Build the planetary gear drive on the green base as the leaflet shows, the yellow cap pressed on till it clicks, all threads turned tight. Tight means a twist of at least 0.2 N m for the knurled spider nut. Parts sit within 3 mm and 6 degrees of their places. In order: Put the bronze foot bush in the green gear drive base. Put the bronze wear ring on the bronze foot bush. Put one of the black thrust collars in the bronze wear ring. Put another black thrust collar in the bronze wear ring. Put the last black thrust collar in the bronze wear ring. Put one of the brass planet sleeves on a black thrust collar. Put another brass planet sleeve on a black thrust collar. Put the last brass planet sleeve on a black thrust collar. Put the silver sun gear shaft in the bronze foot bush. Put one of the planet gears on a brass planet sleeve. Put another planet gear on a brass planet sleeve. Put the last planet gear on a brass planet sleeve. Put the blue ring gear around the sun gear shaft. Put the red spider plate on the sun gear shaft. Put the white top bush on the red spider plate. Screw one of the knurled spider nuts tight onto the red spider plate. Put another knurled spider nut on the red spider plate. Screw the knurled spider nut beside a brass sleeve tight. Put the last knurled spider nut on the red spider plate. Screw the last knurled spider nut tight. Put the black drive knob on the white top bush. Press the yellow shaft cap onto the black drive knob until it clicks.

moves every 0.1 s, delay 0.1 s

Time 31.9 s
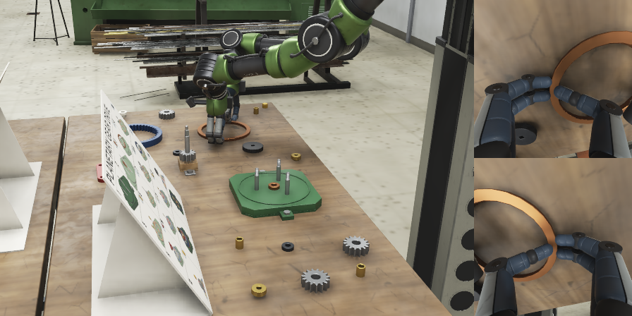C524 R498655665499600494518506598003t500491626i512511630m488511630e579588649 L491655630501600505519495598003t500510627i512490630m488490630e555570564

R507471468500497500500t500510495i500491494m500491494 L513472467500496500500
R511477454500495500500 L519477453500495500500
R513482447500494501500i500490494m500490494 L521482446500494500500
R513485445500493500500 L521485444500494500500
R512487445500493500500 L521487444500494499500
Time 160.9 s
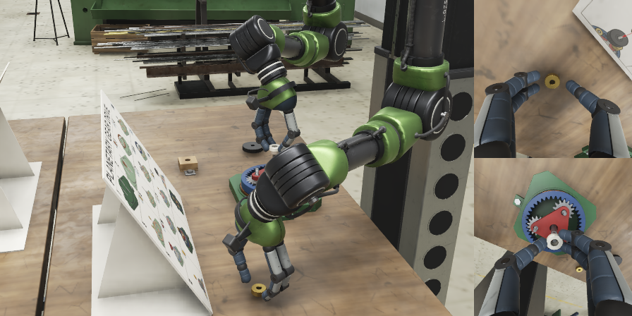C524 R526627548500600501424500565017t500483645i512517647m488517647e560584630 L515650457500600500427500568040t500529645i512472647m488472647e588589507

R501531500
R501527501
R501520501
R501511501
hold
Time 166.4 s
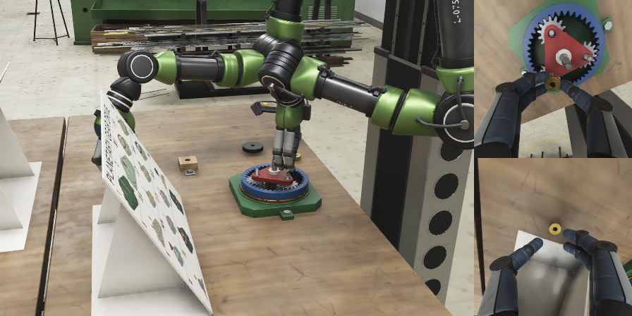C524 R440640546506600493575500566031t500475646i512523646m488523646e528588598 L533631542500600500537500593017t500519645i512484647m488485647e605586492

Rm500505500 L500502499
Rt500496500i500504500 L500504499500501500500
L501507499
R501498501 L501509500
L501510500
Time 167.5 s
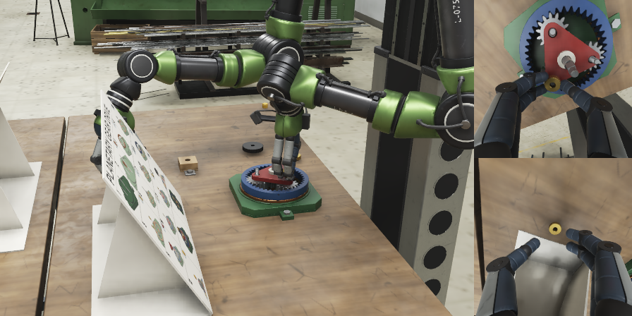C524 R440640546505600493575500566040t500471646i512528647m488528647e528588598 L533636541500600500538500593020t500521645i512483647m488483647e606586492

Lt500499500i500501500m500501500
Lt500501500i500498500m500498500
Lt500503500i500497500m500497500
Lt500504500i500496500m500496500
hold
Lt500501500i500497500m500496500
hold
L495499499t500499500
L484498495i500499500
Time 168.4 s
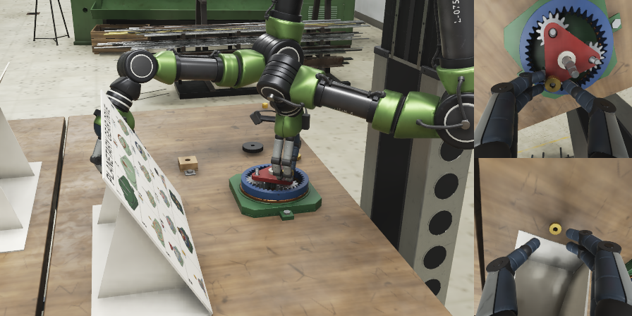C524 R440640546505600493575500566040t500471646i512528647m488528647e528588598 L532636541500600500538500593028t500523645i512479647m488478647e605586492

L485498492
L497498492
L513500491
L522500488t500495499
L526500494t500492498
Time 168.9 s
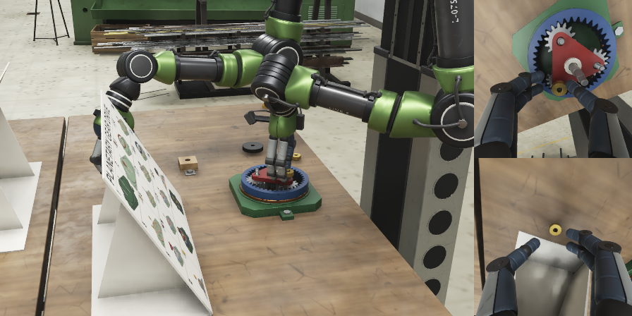C524 R440640546506600493575500566040t500471646i512528647m488528647e528588598 L531635539500600500537500593035t500531647i512478647m488478647e607585493

L524500511t500489498
L514500523t500490498
L499500525t500498500
L486500519t500502500
L479500515i500509499
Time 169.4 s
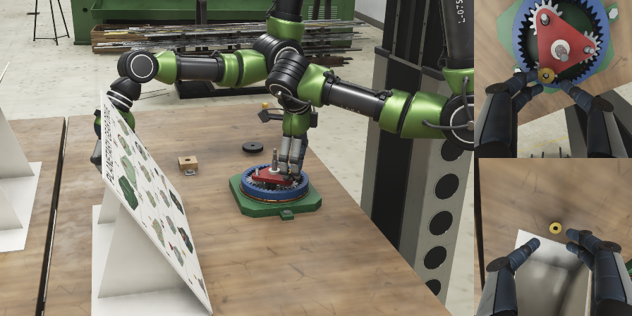C524 R440640545505600494575500566040t500471646i512528647m488528647e528588598 L535635544500600499537501593031t500521645i512469648m488477647e606585490

L478500504i500513498
L478500488i500511497m500508498
L488500478i500503499m500511498
L503500479i500499500
L516500484i500497501m500501500
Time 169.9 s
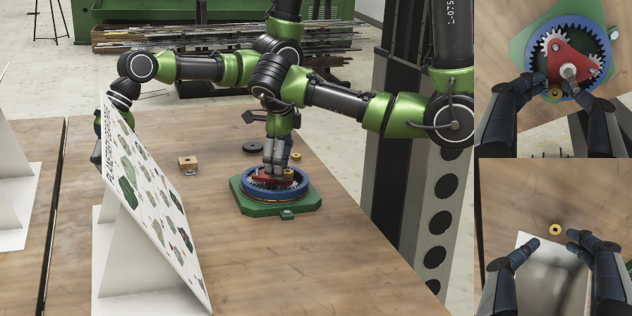C524 R440640546506600493575500566040t500471646i512528647m488528647e528588598 L528635540500600501537500593027t500524645i512480646m488479646e603586494

L523500486t500499500
L526501494m500499500
L524501511t500491499
L514500523t500491498
L499500524t500497499
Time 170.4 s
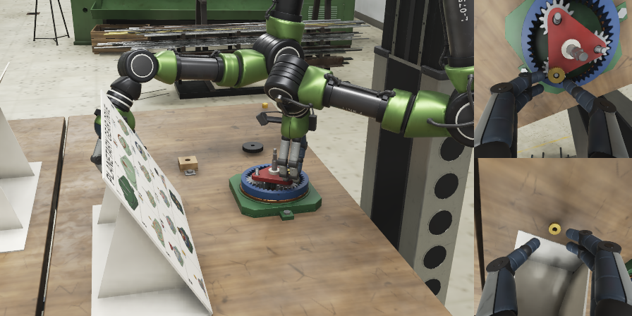C524 R440640545505600493575500566040t500471646i512528647m488528647e528588598 L537636541500600500537500593028t500522645i512476647m488479646e609584490

L486500519t500501500
L479500516i500509498
L478500504i500512498
L477499488i500511498
L487500478i500503499m500511498
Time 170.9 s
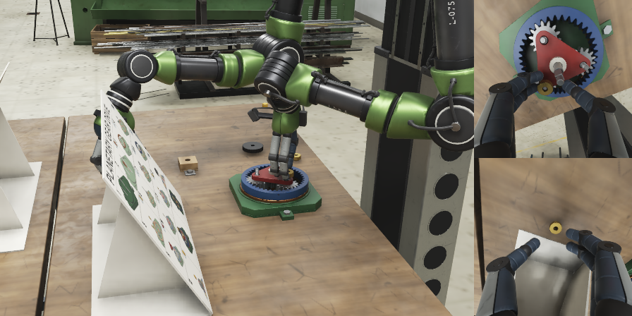C524 R440640545505600493575500566040t500471646i512528647m488528647e528588598 L529636544500600500537500593029t500523645i512480646m488474647e602587493

L503500479i500499500
L516500484m500501500
L524500486i500498501
L526501494t500494499
L524501511t500490498
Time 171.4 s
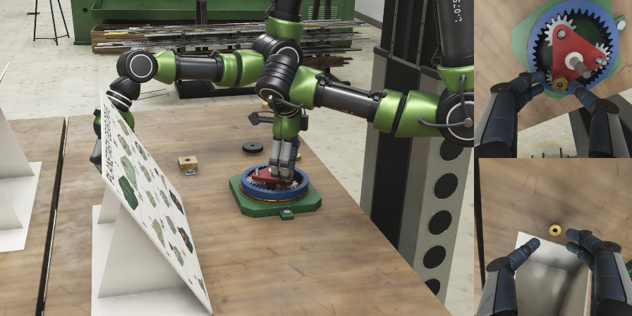C524 R440640546506600493575500566040t500471646i512528647m488528647e528588598 L534636538500600500537500593033t500529646i512478647m488479646e609585492

L513500524t500491498
L499500525t500498500
L486500519t500501500
L479500515i500509498
L478500504i500512497
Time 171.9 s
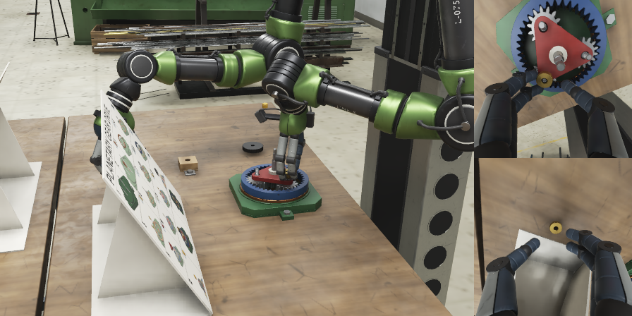C524 R440640545505600493575500566040t500471646i512528647m488528647e528588598 L534636544501600499537501593033t500522645i512471648m488472648e604586491

L477499488i500511497m500507499
L487500478i500503499m500511498
L503500479i500499501
L516500484m500501500
L524500486t500499500i500498501
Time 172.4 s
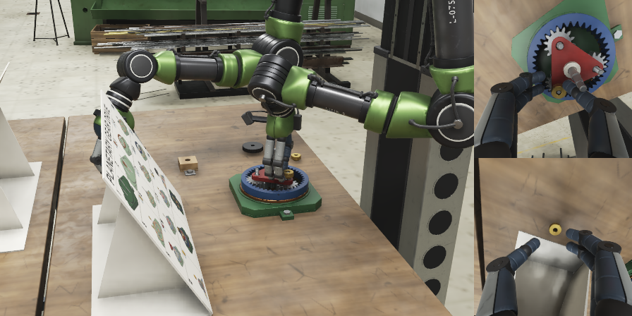C524 R440640546506600493575500566040t500471646i512528647m488528647e528588598 L529636539500600501537499593031t500528646i512479646m488479646e604586494

L526501494
L524501511t500491499m500499500
L514500523t500491499
L499500525t500497500
L491500518t500501500
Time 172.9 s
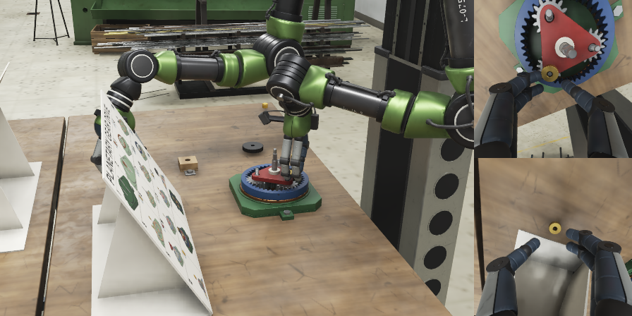C524 R440640545505600493575500566040t500471646i512528647m488528647e528588598 L537636542500600499537501593030t500521645i512470648m488478647e608585489

L491500512i500509498
Li500513498
Li500514497
Li500516497m500507499
Li500517496m500509499
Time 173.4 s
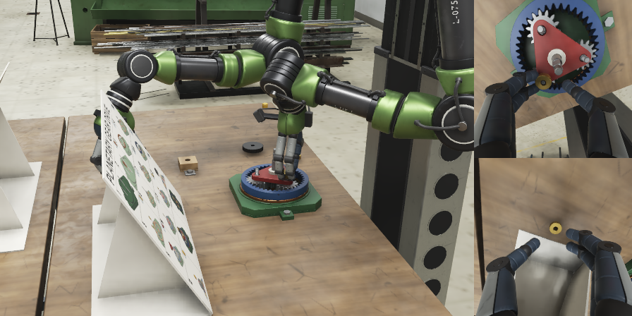C524 R440640545505600493575500566040t500471646i512528647m488528647e528588598 L534636544500600499537501593035t500523646i512470648m488472647e605586490

Li500518496m500510499
Li500519495m500511498
Li500520495m500512498
L501500505i500520494m500513497
L495500507i500521493m500514497
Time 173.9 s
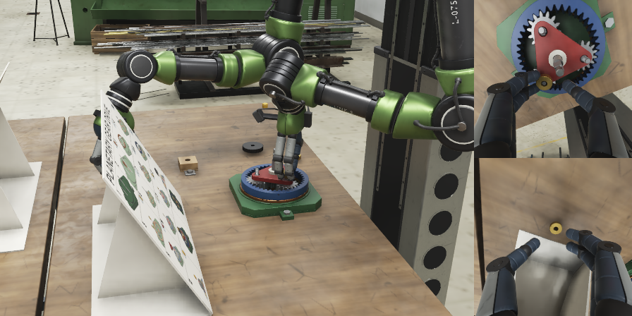C524 R440640545505600493575500566040t500471646i512528647m488528647e528588598 L534636544500600499537501593034t500523646i512472648m488473648e605586490

L488500508i500522493m500515497
L482499498i500521493m500516496
L481500484m500519496
L492500479i500495502m500519495
L507500482i500487505
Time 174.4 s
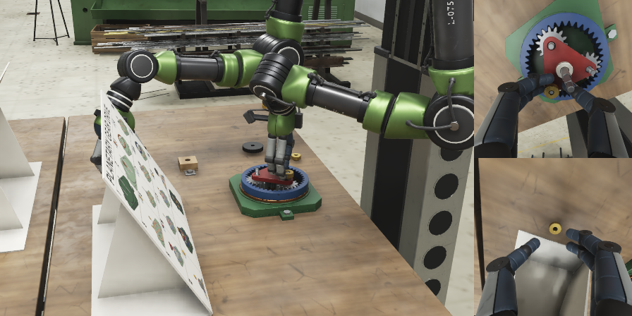C524 R440640546505600493575500566040t500471646i512528647m488528647e528588598 L528636541500600500538500593017t500523646i512492642m488487645e602587494

L519500486i500486505m500496501
L524501487m500490503
L525501498t500494499m500490503
L522501516t500491498m500493501
L509500525
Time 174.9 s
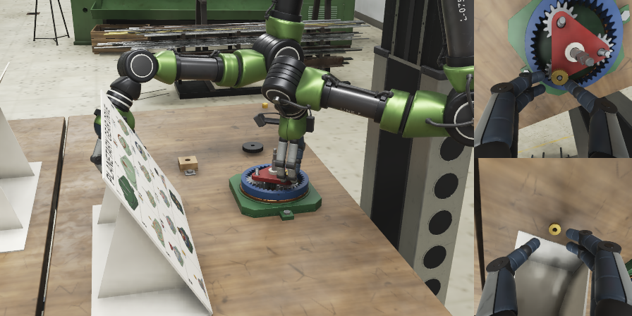C524 R440640546505600493575500566040t500471646i512528647m488528647e528588598 L536636539500600500537500593027t500524646i512479647m488480646e609584491

L495499524t500499500
L483499518
L478500513i500511498
L477500499t500501500i500513497
L478500483i500510498m500510499
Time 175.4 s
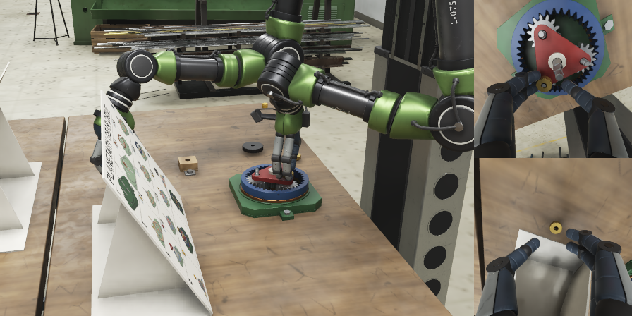C524 R440640545505600493575500566040t500471646i512528647m488528647e528588598 L531636545500600500537500593032t500523645i512478646m488470647e602587492

L492501477i500502500m500511499
L507500480i500498501m500505500
L519500486m500501500
L525500487m500499500
L526501499t500493499
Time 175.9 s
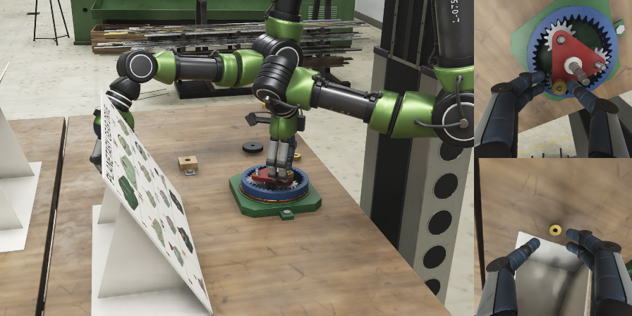C524 R440640546506600493575500566040t500471646i512528647m488528647e528588598 L532636538500600501537499593034t500530647i512479647m488479647e607585493

L522501516t500490498m500499500
L509500525
L494499523t500499500
L483500518
L478500513t500502501i500511498
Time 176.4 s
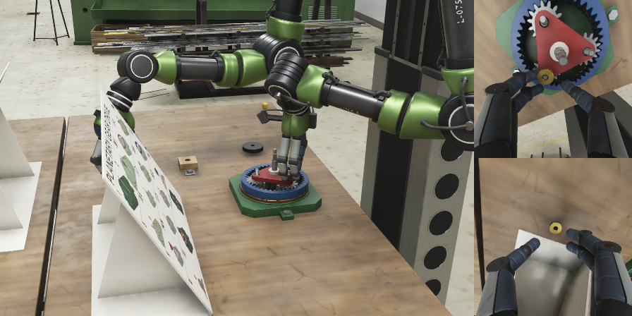C524 R440640545505600494575500566040t500471646i512528647m488528647e528588598 L535636544500600499537500593032t500522645i512469648m488476647e605586490

L478500499t500501500i500513497
L479500483i500510497m500509498
L492500477i500501500m500511498
L507499481i500498501m500504499
L519500486i500497501m500501500
